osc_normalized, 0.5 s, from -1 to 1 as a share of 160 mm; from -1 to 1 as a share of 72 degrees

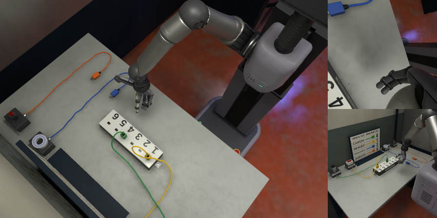R 463 -292 126, 63 33 -70, -75 1 -66, 38, tips 13 14 104, 20 65 105, 5 65 105, -8 34 55. Base. Camera 812 52 1281, -33 -22 -92, -66 75 6

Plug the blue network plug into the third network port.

[-0.099, -0.568, -0.097, -0.462, -0.077, 0.534, 0.06, 0.000, 0.000, 0.000, 0.000, 0.000, 0.000, 0.000, 0.000, 0.000, 0.000, 0.000, 0.000, 0.000, 0.000, 0.000]
